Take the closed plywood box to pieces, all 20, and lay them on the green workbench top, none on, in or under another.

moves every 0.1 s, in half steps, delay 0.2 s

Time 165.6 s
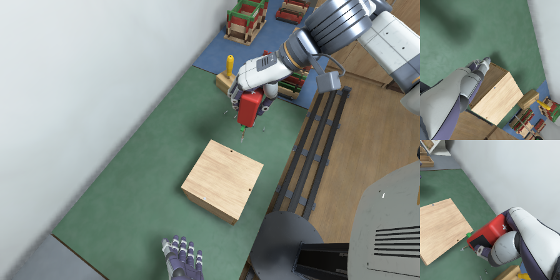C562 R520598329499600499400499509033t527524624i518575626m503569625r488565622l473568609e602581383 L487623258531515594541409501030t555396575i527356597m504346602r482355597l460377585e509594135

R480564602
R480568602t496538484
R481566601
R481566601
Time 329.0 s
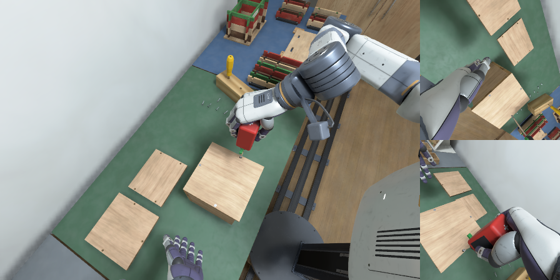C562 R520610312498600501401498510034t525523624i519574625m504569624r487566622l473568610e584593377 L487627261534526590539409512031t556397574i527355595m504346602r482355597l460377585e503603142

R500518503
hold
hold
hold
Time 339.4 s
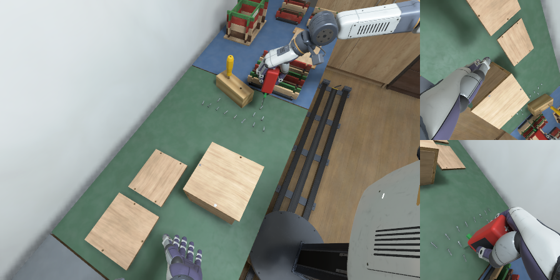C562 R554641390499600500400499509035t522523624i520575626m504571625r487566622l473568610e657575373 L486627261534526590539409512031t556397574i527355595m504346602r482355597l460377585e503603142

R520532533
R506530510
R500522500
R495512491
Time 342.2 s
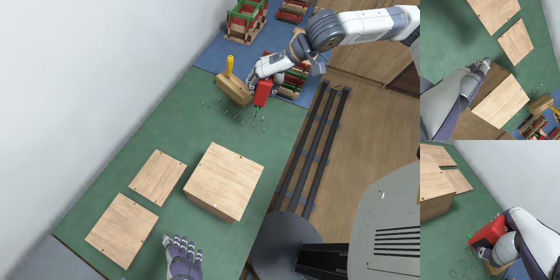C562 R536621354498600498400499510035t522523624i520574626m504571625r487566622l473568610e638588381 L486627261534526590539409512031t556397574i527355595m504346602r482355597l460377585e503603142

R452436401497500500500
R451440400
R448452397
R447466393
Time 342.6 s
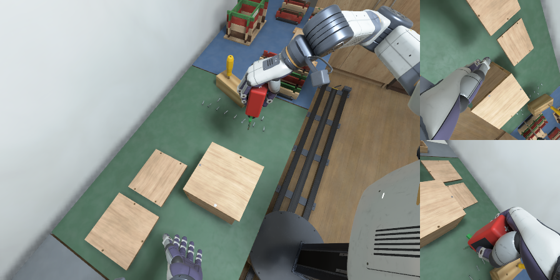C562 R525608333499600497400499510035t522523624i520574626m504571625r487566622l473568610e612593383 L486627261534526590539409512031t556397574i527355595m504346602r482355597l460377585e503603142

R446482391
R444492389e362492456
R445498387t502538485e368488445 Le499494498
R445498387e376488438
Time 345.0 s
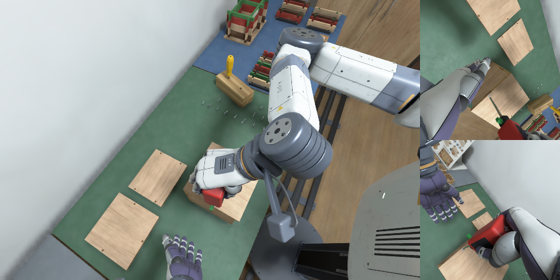C562 R499611276499600497400499510035t523523624i520574626m504571625r487566622l473568610e549584353 L486627261534526590539409512031t556397574i527355595m504346602r482355597l460377585e503602142

R500506500
R500508500
R500510500
R500512500
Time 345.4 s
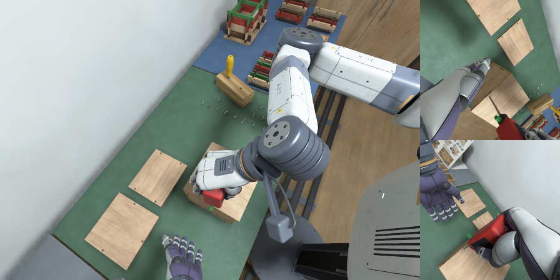C562 R499612276498600497400499510035t523523624i520575626m504571625r487566622l473568610e549584353 L486627261534526590539409512031t556397574i527355595m504346602r482355597l460377585e503602142

R501514502
R501518502
R501520502t504538485m500485495
R498520501
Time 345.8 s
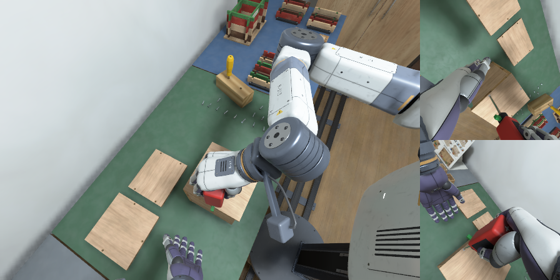C562 R499613276498600497400498509035t522523624i520575626m504571624r487566622l473568610e550585353 L487627261534526590539409512031t556397574i527355595m504346602r482355597l460377585e503602142

Rt493538485i501474493m501490497
hold
R500518500t490538485m501493498
hold
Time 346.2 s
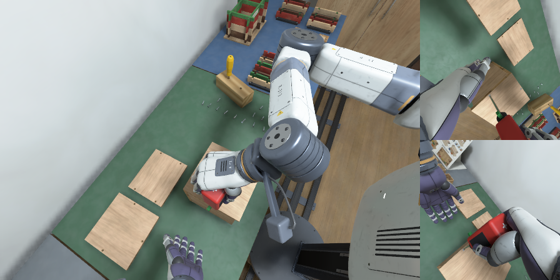C562 R499613276497600497401498511032t531524623i518574625m504567623r487566622l473568610e550585353 L487627261534526590539409512031t556397574i527355595m504346602r482355597l460377585e503602142

R500516500
hold
hold
R500514500
hold
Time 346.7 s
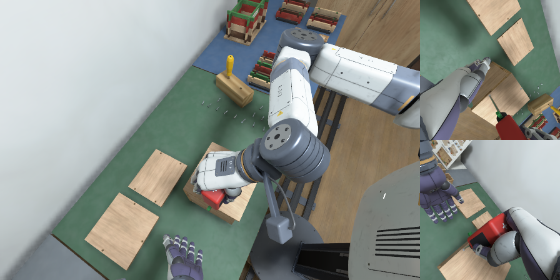C562 R499613276497600497401498511032t531524623i518574625m504567624r487566622l473568610e549585353 L487627261534526590539409512031t556397574i527355595m504346602r482355597l460377585e503602142

hold
hold
R501516502
hold
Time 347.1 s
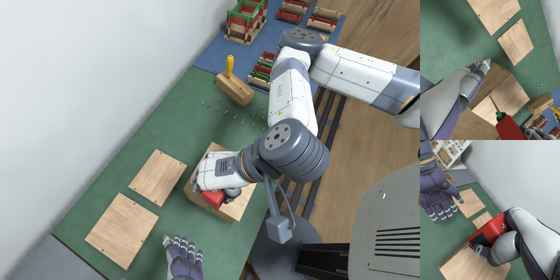C562 R499613276497600497401498511032t530524623i518574625m504567624r487566622l473568610e549585353 L487627261534526590539409512031t556397574i527355595m504346602r482355597l460377585e503602142

R501514502
hold
hold
R500512500
hold
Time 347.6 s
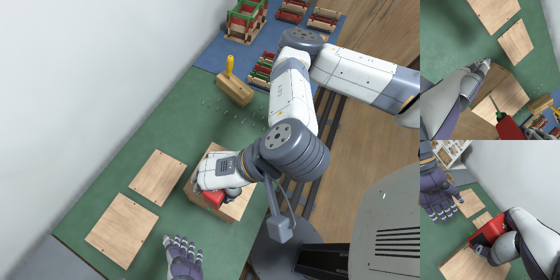C562 R499613276497600497401498511032t530524623i518574625m504568624r487566622l473568610e550585353 L487627261534526590539409512031t556397574i527355595m504346602r482355597l460377585e503602142

hold
hold
R500510500
hold
hold
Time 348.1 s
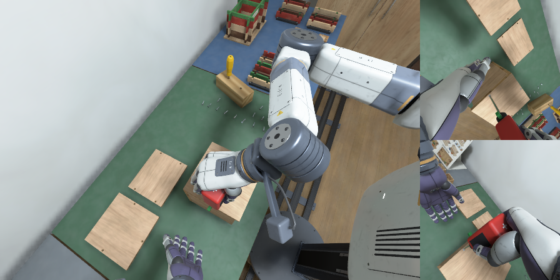C562 R499613276497600497401498511032t530524623i518574625m504568624r487566622l473568610e550585353 L487627261534526590539409512031t556397574i527355595m504346602r482355597l460377585e503602142

Rt493538485m500491497
R501508502
hold
hold
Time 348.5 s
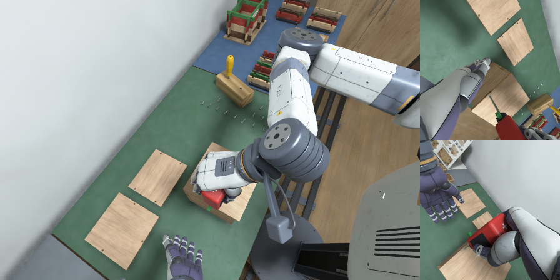C562 R499613276498600497401498510032t530524623i518574625m503568624r487566622l473568610e550585353 L487627261534526590539409512031t556397574i527355595m504346602r482355597l460377585e503602142

R500516500
R500520500
R501520502
hold
hold
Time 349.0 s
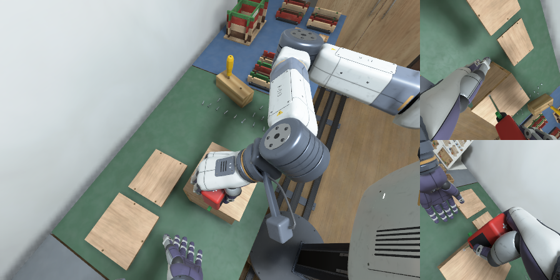C562 R499613276497600497401498511032t530524623i518574625m503567624r487566622l473568610e550585353 L487627261534526590539409512031t556397574i527355595m504346602r482355597l460377585e503602142

hold
Rt490538485m501493498
hold
hold
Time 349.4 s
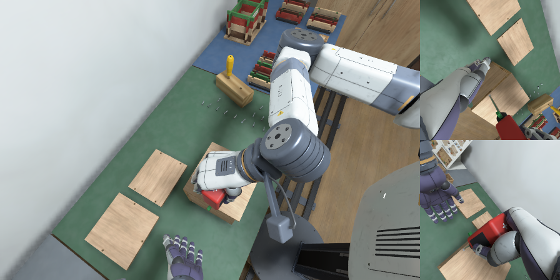C562 R499613276497600497401498511032t531524623i518574625m503567624r487566622l473568610e550585353 L487627261534526590539409512031t556397574i527355595m504346602r482355597l460377585e503602142

R498518501
hold
hold
R500518500
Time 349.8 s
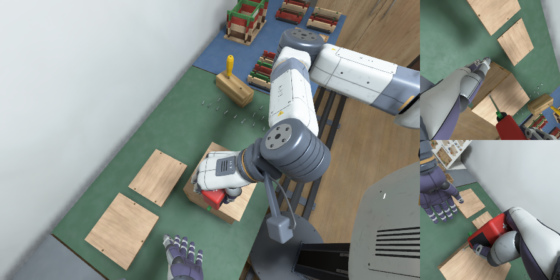C562 R499613276497600497401498511032t531524623i518574625m503567624r487566622l473568610e550585353 L487627261534526590539409512031t556397574i527355595m504346602r482355597l460377585e503602142

hold
hold
hold
R500522500
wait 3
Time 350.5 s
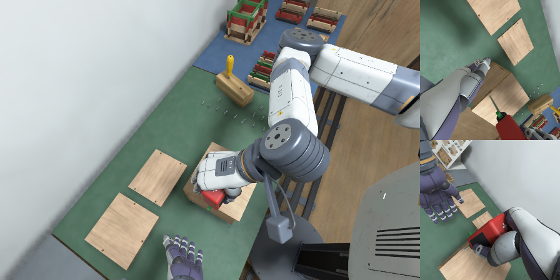C562 R499613276497600497401498511032t531524623i518574625m503567624r487566622l473568610e550585353 L487627261534526590539409512031t556397574i527355595m504346602r482355597l460377585e503602142

R498520501
hold
R500520503
hold
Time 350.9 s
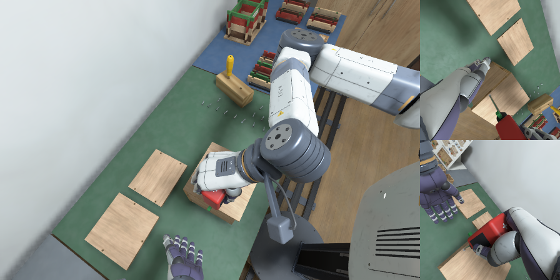C562 R499613276497600497401498511032t530524623i518574625m503567624r487566622l473568610e550585353 L487627261534526590539409512031t556397574i527355595m504346602r482355597l460377585e503602142

hold
R498520501
hold
hold
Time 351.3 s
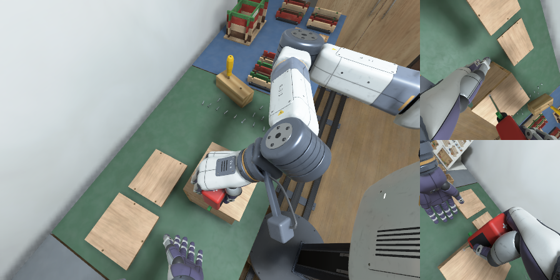C562 R499612276497600496401497511032t530524623i518574625m503567624r487566622l473568610e550585353 L487627261534526590539409512031t556397574i527355595m504346602r482355597l460377585e503602142

hold
R500522503
hold
hold
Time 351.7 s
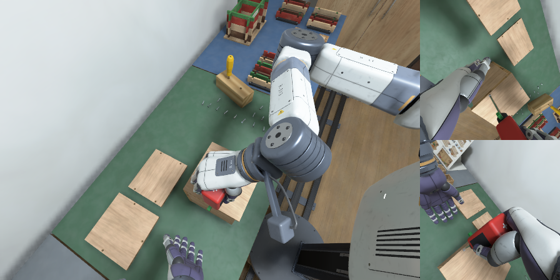C562 R499612276497600496401497510032t530524623i518574625m503568624r487566622l473568610e550585353 L487627261534526590539409512031t556397574i527355595m504346602r482355597l460377585e503602142

hold
hold
R498524501
R498522501
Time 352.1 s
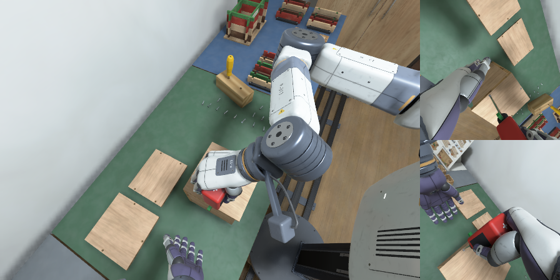C562 R499611276497600496401497510032t530524623i518574625m503568624r487566622l473568610e550585353 L487627261534526590539409512031t556397574i527355595m504346602r482355597l460377585e503602142

hold
R500522503
hold
hold
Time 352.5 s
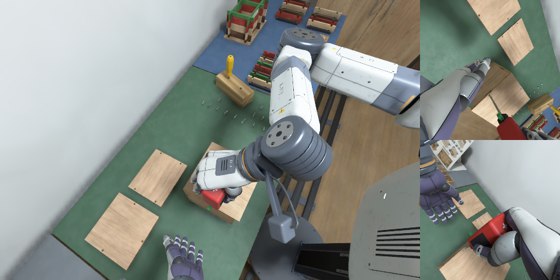C562 R499611276497600496401497510032t530524623i518574625m503568624r487566622l473568610e550585353 L487627261534526590539409512031t556397574i527355595m504346602r482355597l460377585e503602142

hold
R498524501
R498524501
R498524501
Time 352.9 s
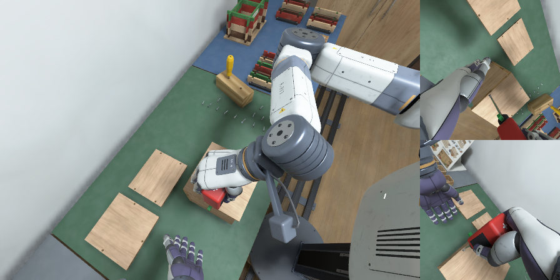C562 R499611276497600496401497510032t530524623i518574625m503568624r487566622l473568610e550585353 L487627261534526590539409512031t556397574i527355595m504346602r482355597l460377585e503602142

R500524503
R500524503
hold
hold
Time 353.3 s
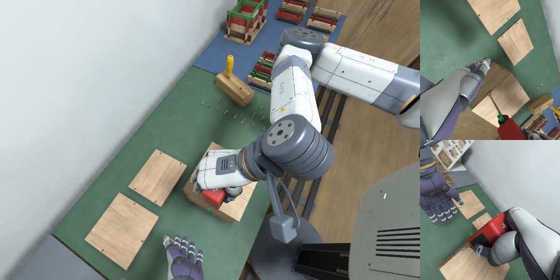C562 R499610276497600496401497510032t529524623i518574625m503568624r487566622l473568610e549584353 L487627261534526590539409512031t556397574i527355595m504346602r482355597l460377585e503602142

hold
R498522501
R497520503
hold
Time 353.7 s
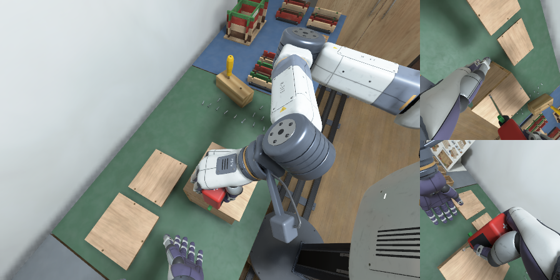C562 R499610276497600496401497510033t529524623i518575625m503568624r487566622l473568610e549584353 L487627261534526590539409512031t556397574i527355595m504346602r482355597l460377585e503602142

R500520503
hold
R500522503
hold
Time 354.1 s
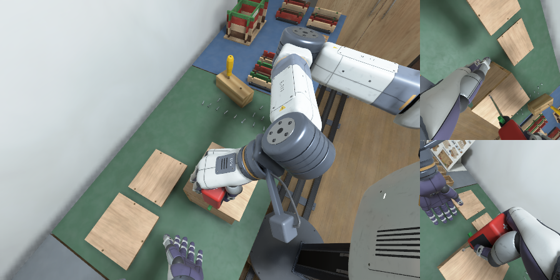C562 R499609276497600496401497510033t528524624i518575625m503569624r487566622l473568610e549584353 L487627261534526590539409512031t556397574i527355595m504346602r482355597l460377585e503602142

hold
hold
R500520500
R500512500
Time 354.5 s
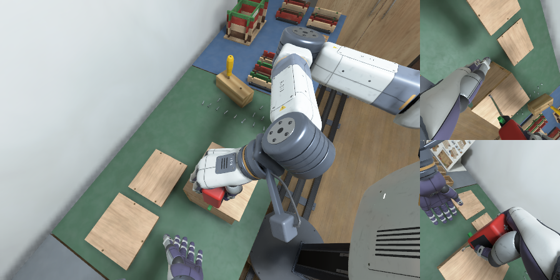C562 R499610276497600496401497510033t526524624i519575625m503569624r487566622l473568610e549584353 L487627261534526590539409512031t556397574i527355595m504346602r482355597l460377585e503602142

R498504501
R497502503
R497500503
R499500498
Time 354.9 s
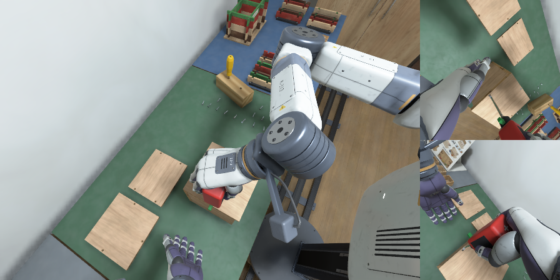C562 R499609276498600497401498510034t524524624i519575626m503571625r487566622l473568610e549583353 L486627261534526590539409512031t556397574i527355595m504346602r482355597l460377585e503602142

R500498497
R503498497t500538484m501488496
R504498499
R506496500
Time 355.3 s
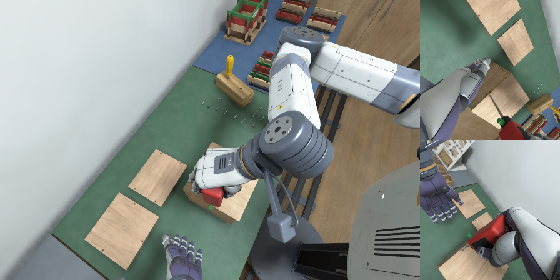C562 R499609276498600497400499510035t522524624i519575626m504571625r487566622l473568610e549583352 L486627261534526590539409512031t556397574i527355595m504346602r482355597l460377585e503602142

R504496505
R500496506
R495496504t502538484
R496496498
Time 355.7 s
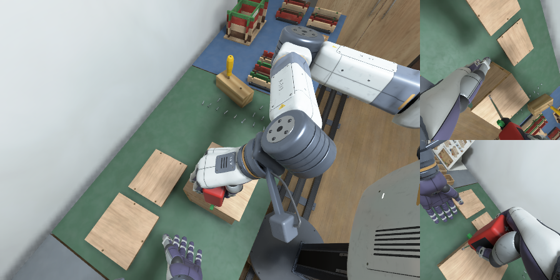C562 R499609277499600497400499510035t522524624i519575626m504571625r487566622l473568610e549583353 L486627261534526590539409512031t556397574i527355595m504346602r482355597l460377585e503602142

R498496494
R500496494
R505494496
R504494499
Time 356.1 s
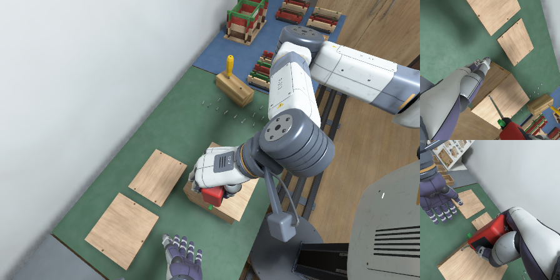C562 R499608276499600497400499510035t524524624i519575626m504571625r487566622l473568610e549583352 L486627261534526590539409512031t556397574i527355595m504346602r482355597l460377585e503602142

R501490502
R500486503t502538484
R498482501
R500480500
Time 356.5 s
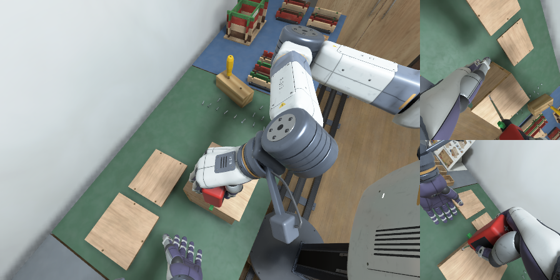C562 R499607276499600497400499510034t525524624i519575626m504571625r487566622l473568610e549582352 L486627261534526590539409512031t556397574i527355595m504346602r482355597l460377585e503602142

R503478500
R512476508
R519480516
R516488515
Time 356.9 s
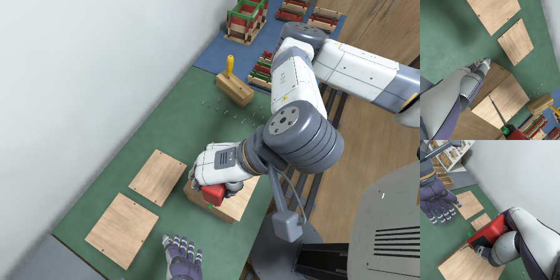C562 R500602277499600497400499510034t526524624i519575626m504570625r487566622l473568610e549580352 L486627261534526590539409512031t556397574i527355595m504346602r482355597l460377585e503602142

R509494508
hold
hold
hold
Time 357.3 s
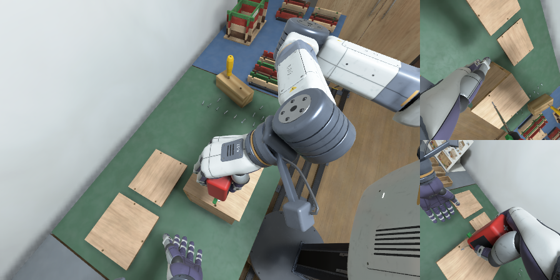C562 R502602279499600497400499510034t526524624i519575626m504570625r487566622l473568610e550580354 L486627261534526590539409512031t556397574i527355595m504346602r482355597l460377585e503602142

hold
R500498524e518494521
R498498549e533500538
R497496582
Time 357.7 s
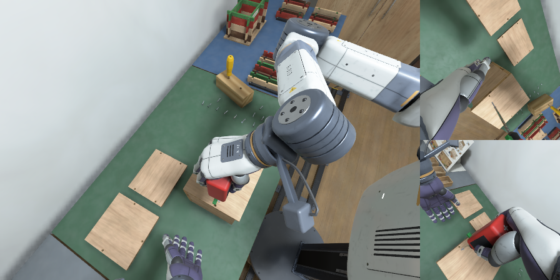C562 R502602279499600497400499509034t527524624i519575626m504570625r487566622l473568610e551579355 L486627261534526590539409512031t556397574i527355595m504346602r482355597l460377585e503602142

R500496601
R499496615
R498494618
R495494617
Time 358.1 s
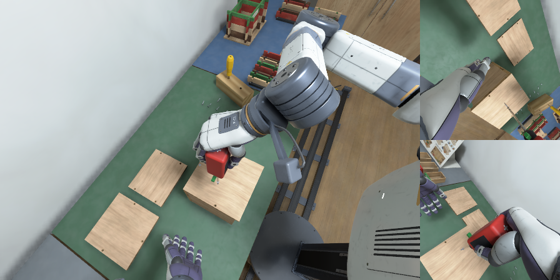C562 R501601297499600497400499510034t527524624i519575626m504570625r487566622l473568610e563582366 L486627261534526590539409512031t556397574i527355595m504346602r482355597l460377585e503602142

R495494617
R495496617
R497496619e575506535
R498498620e574502531
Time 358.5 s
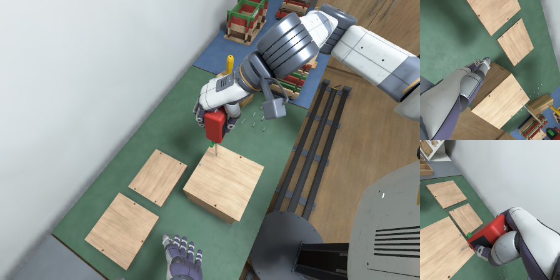C562 R500601322499600497400499509034t527524624i519575626m504570625r487566622l473568610e578584375 L486627261534526590539409512031t556397574i527355595m504346602r482355597l460377585e503602142

R497502619
R497518613
R496534609
R496546606
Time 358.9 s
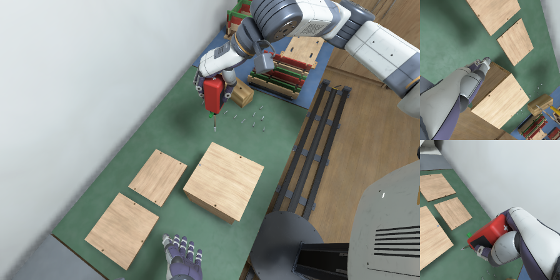C562 R500602342499600497400499509034t527524624i519575626m504570625r487566622l473568610e591586380 L486627261534526590539409512031t556397574i527355595m504346602r482355597l460377585e503602142

R497552603
R498556602
R498554602
R497556603
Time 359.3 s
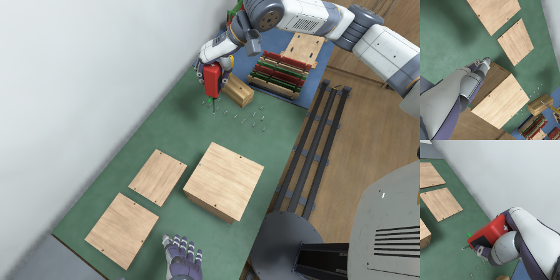C562 R499613364499600497400499509034t527524624i519575626m504570625r487566622l473568610e600590382 L486627261534526590539409512031t556397574i527355595m504346602r482355597l460377585e503602142

R497556603
R498556602
R498556602e504512499
R498556602e496510498
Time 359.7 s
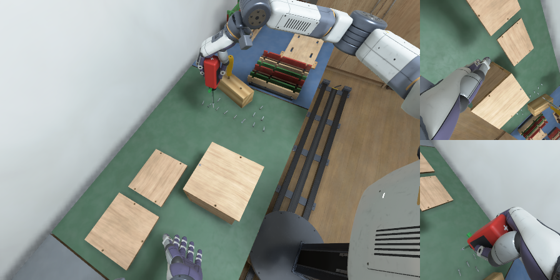C562 R499623382499600497400499509034t527524624i519575626m504570625r487566622l473568610e603594382 L486627261534526590539409512031t556397574i527355595m504346602r482355597l460377585e503602142

R497554603e486510496
R495554602
R497554600
R497554595
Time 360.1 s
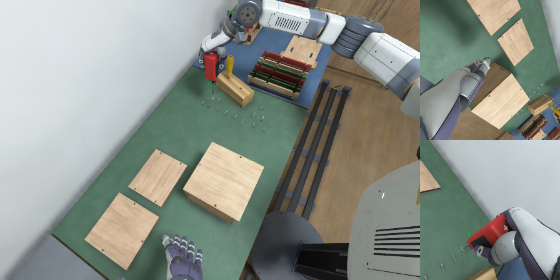C562 R498633401499600497400499509034t527524624i519575626m504570625r487566622l473568610e601596381 L486627261534526590539409512031t556397574i527355595m504346602r482355597l460377585e503602142

R498550584
R499546557
R499540530
R501528510
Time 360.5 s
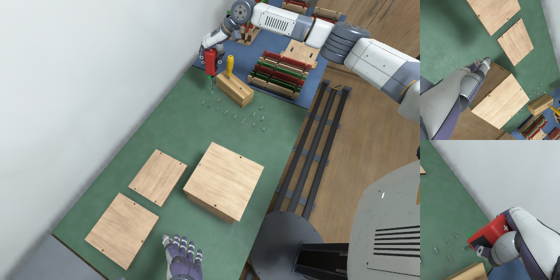C562 R498644418499600496400499510034t527524624i519575626m504570625r487566622l473568610e593599379 L486627261534526590539409512031t556397574i527355595m504346602r482355597l460377585e503602142

R500516500
R496506493
R491502484
R488500476
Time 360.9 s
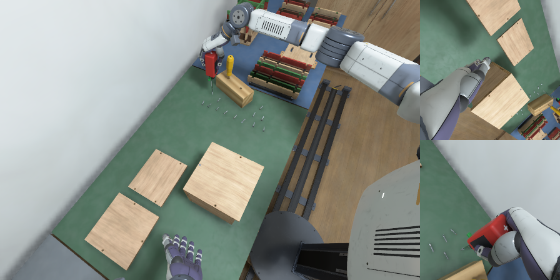C562 R497648418498600497400499510034t527524624i519575626m504570625r487566622l473568610e592601378 L486627261534526590539409512031t556397574i527355595m504346602r482355597l460377585e503602142

R485500473
R482500470
R484500469
R483496467
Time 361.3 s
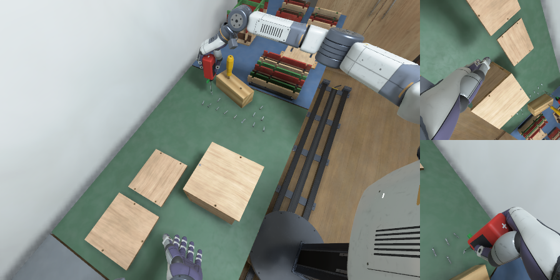C562 R494648413499600497400499510034t527524624i519575626m504569624r487566622l473568610e592602378 L486627261534526590539409512031t556397574i527355595m504346602r482355597l460377585e503602142

R484486469
R480460464e495484504
R479442460e494476505
R485448471e497476505
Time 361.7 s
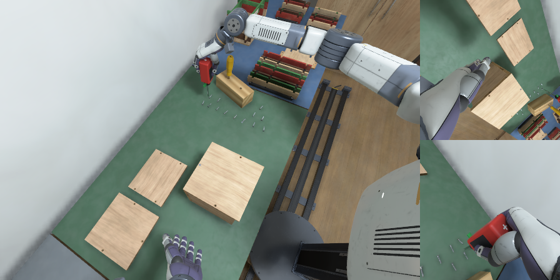C562 R491646408499600497400499510034t527524624i519575626m504570625r487566622l473568610e591601378 L486627261534526590539409512031t556397574i527355595m504346602r482355597l460377585e503602142

hold
hold
hold
R500498500
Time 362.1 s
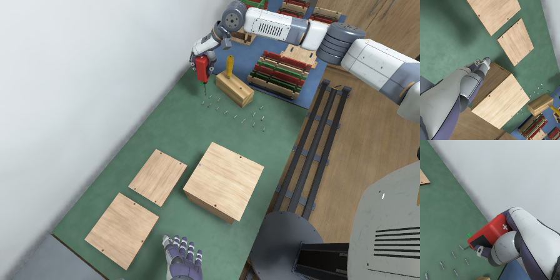C562 R489640404499600497400499510034t527524624i519575626m504570625r487566622l473568610e591598378 L486627261534526590539409512031t556397574i527355595m504346602r482355597l460377585e503602142

R500490487
R498478464
R501464436
R502450414
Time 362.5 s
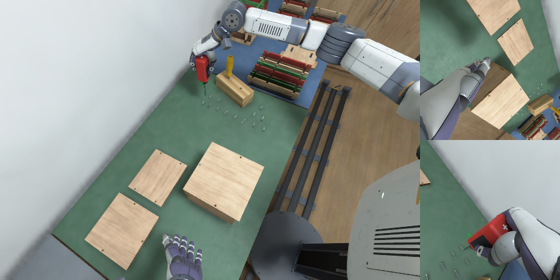C562 R489639402499600497400499510034t527524624i519575626m504570625r487566622l473568610e592598379 L486627261534526590539409512031t556397574i527355595m504346602r482355597l460377585e503602142

R503442397497500500500
R503438390
R501436388
R500436387
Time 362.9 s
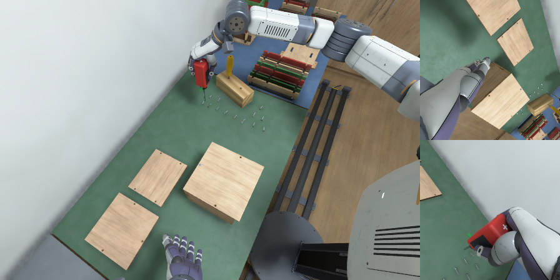C562 R490630384499600496400499510034t527524624i519575626m504569625r487566622l473568610e595596380 L486627261534526590539409512031t556397574i527355595m504346602r482355597l460377585e503602142

R501438388e487478500
R501438388497500500500e480476499
R503438390e469474495
R501438388497498500500
